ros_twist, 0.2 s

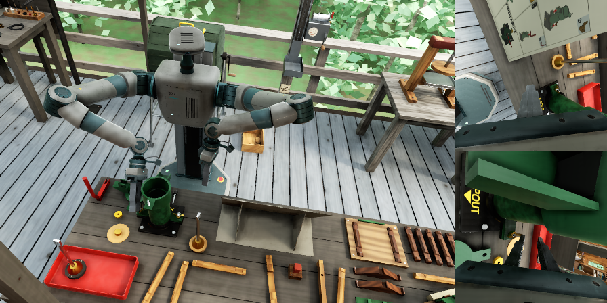R 664 -80 123, 75 11 -65, 65 -3 76, 34. L 507 181 165, 34 -5 -94, 93 -14 34, 0. Base. Camera 1307 310 1206, -69 -4 -72, -14 99 8

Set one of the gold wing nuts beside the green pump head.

right_twist: {linear: {x: -0.029, y: 0.011, z: -0.002}, angular: {x: 0.86, y: 0.22, z: -0.76}}
right_gripper: {position: 0.034}
left_twist: {linear: {x: 0.000, y: 0.000, z: 0.000}, angular: {x: 0.00, y: 0.00, z: 0.00}}
left_gripper: {position: 0.000}
cmd_vel: {linear: {x: 0.000, y: 0.000}, angular: {z: 0.00}}
